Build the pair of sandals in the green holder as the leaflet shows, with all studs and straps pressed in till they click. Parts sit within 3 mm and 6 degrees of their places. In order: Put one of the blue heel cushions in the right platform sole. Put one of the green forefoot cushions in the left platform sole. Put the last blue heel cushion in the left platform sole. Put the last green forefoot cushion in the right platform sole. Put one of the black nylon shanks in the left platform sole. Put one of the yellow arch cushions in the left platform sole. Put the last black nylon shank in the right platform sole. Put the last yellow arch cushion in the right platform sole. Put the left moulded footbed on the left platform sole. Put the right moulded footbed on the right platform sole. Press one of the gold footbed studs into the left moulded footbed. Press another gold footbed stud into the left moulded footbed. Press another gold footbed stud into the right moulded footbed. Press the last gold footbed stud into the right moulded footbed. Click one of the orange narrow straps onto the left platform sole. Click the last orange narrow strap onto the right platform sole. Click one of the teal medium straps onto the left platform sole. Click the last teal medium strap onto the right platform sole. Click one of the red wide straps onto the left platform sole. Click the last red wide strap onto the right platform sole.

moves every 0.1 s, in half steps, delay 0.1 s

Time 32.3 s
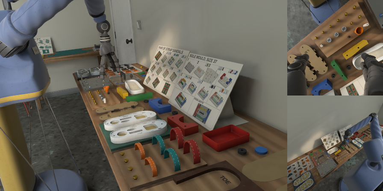C518 R442577609500600500534500594152t500408677i515590678m485590678e449454507

Re511494502
R496500503e513498502
Re513496502
Re513494502
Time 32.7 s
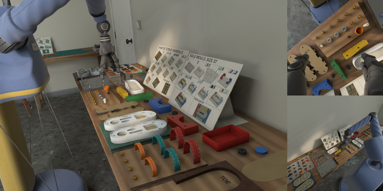C518 R442577609500600500534500594152t500408677i515590678m485590678e451452509

Re513490502
Re515490503
Re515490503
Re515490503
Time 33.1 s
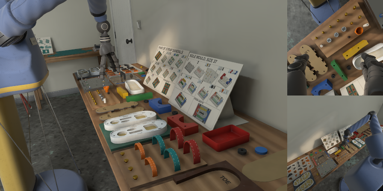C518 R442577609500600500534500594152t500408677i515590678m485590678e454450511

Re515490503
Re515490503
Re513492504
Re513492502
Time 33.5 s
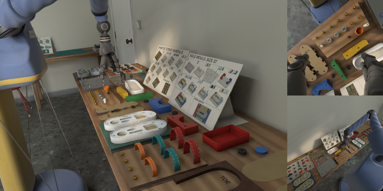C518 R442578609500600500534500594152t500408677i515590678m485590678e457446513

Re511492502
Re511492502
Re511494502
R496496501e508494501
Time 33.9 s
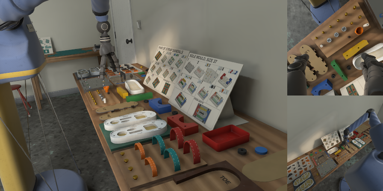C518 R442578609500600500534500594152t500408677i515590678m485590678e460444515

Re506494499
hold
Re504498497
hold
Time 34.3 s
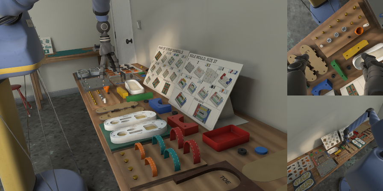C518 R442578609500600500534500594152t500408677i515590678m485590678e461442516

R498494502
hold
hold
hold
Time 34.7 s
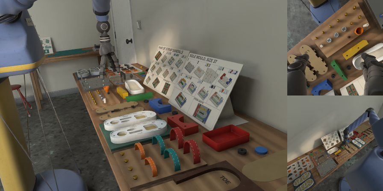C518 R442577609500600500534500594152t500408677i515590678m485590678e462441516

hold
B501498499
B502495498
B503490497
B504485496
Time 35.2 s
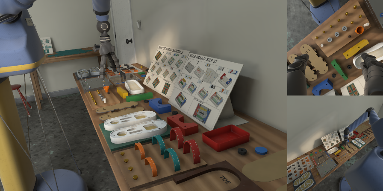C518 R443577607500600500534500594152t500408677i515590678m485590678e462441515

B505480494
B507475492
B508471491
B509467490
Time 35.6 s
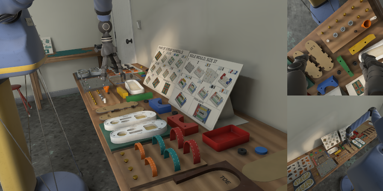C518 R447577596500600500536500593152t500408677i515590678m485590678e464441504

B510464489
B511460487
B512456486
B513453485
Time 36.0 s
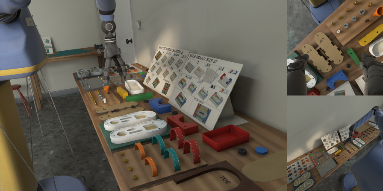C518 R454577576500600500539500592152t500408677i515590678m485590678e468441485

B514450485
B515448484
B515446483
B515444483
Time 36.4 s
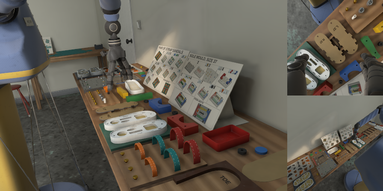C518 R463577550500600500544500590152t500408677i515590678m485590678e473441459

B515443483
B516442482
B516442482
B516442482
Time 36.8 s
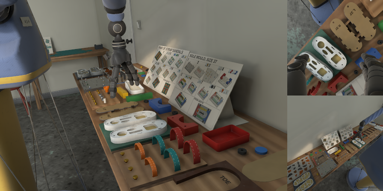C518 R471577519500600500548500588152t500408677i515590678m485590678e476441428

B516443482
B515444482
B515445483
B515446483
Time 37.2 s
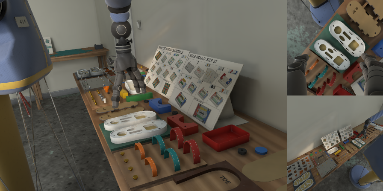C518 R478577488500600500553500585152t500408677i515590678m485590678e478441397

B514449484
B513451485
B513454486
B512457487
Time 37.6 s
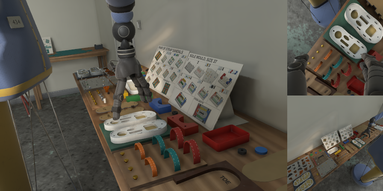C518 R483577460500600500557500582152t500408677i515590678m485590678e479441368

B511460487
B510464489
B509469490
B507473491
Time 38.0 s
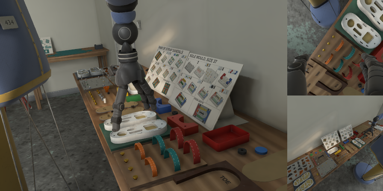C518 R485577439500600501559500580152t500408677i515590678m485590678e478441347

B506477493
B505481495
B504486496
B503491497
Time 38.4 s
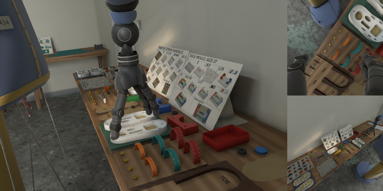C518 R486577427500600500561500579152t500408677i515590678m485590678e477441334

hold
hold
hold
hold
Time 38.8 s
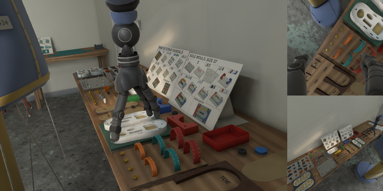C518 R487577425500600500561500579152t500408677i515590678m485590678e477441331

hold
R519504503t500502500i500498500m500498500
R542510508t500511500i500489500m500489500
R566518514t500512500i500488500m500488500
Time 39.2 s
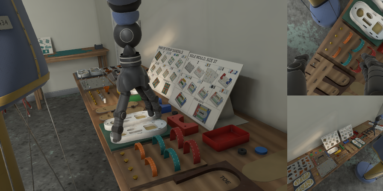C518 R489578425500600500561500579152t500410677i515589678m485589678e477442331

R583522517500498500500t500511499i500489499m500489499e521518525
R595526517t500508499i500490499m500490499e524518530
R601526516500498498500t500506500i500489500m500489500e526522532
R601526516t500506500i500488500m500488500e527524534
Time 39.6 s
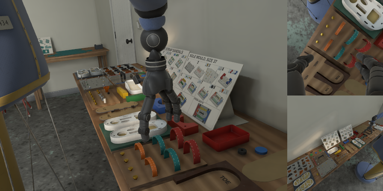C518 R508583428499600500560500580126t500424676i515573678m485573678e482445337

R599524518t500506500i500488500m500488500e528524540
R601524518500498498500t500507500i500488500m500488500e528524542
R601522518t500508500i500488500m500488500e528524544
R601522518t500509500i500488500m500488500e529526547
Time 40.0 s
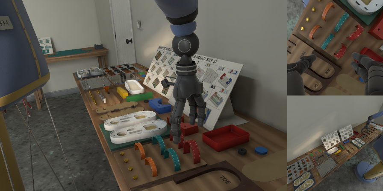C518 R530589432499600500559501580104t500432677i515558678m485558678e488449346

R603518520499498496500t500509500i500488497m500488497e528526550
R603516518t500509500i500488492m500488492e529526558
R603514518t500509500i500487486m500487486e527524560
R605508519t500510500i500489485m500489485e528526566
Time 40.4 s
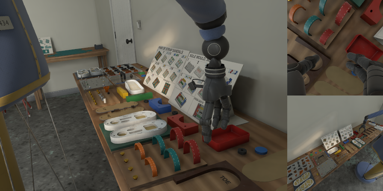C518 R552594435499600500559501581077t500442677i515542673m485542673e494454358

R605506519500498498500t500510497i500496493m500496493e528528572
R605502519t500512490i500498495m500498495e527526578
R603502518499498496500t500512485i500499498m500499498e526530585
R599510518t500511489i500500499m500500499e525542589
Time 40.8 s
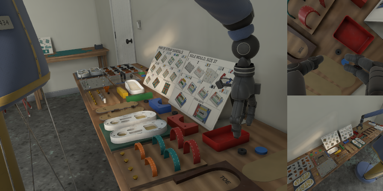C518 R575595439498600500558501582055t500457671i515534661m485534661e500459373

R586526517t500506500i500496499m500496499e522556585
R557540512t500499500i500499500m500499500e516556564
R528548507t500501495i500500499m500500499e509562537
R509542502t500501497i500499499m500499499e505558515
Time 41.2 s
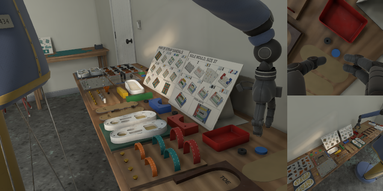C518 R591602441499600500558500582046t500464664i515532660m485532660e504467390

R500528502t500500498i500501500m500501500e501546508
R498510502t500500498
hold
hold
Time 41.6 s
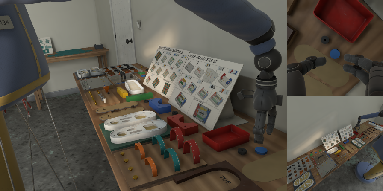C518 R591608442500600500558500582046t500465660i515533660m485533660e505475391

hold
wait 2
R498496500
hold
hold
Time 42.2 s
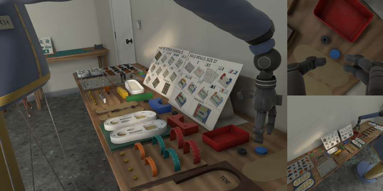C518 R591608441500600500558500582046t500465659i515533660m485533660e504475390

R496498501
hold
hold
R498514502500498500500
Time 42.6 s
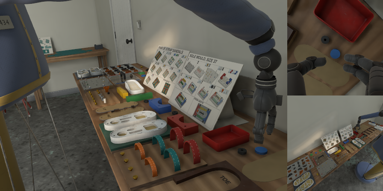C518 R591608441500600500558500582046t500465659i515533660m485533660e504475390

R498532502
R496544503
R498546502
R498538502
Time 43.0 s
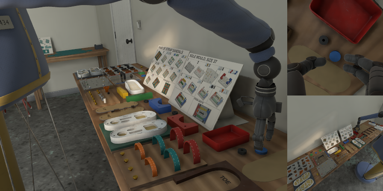C518 R591615441500600500557500582046t500465659i515533660m485533660e505480392

R496526501
R496510503
hold
hold
